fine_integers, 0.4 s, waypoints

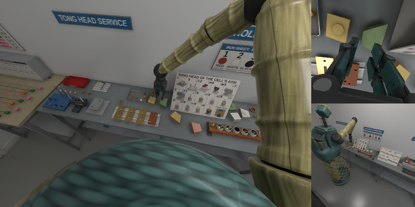R 666 111 970, 0 -2 -100, -12 -99 2, 28. Base. Camera 121 17 1636, 57 14 -81, 23 -97 0
66565,11082,96978,31130,-1894,-48,2844,0,0,0

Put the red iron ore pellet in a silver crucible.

69151,25841,96308,31196,-1650,-33,2846,-7,0,-3
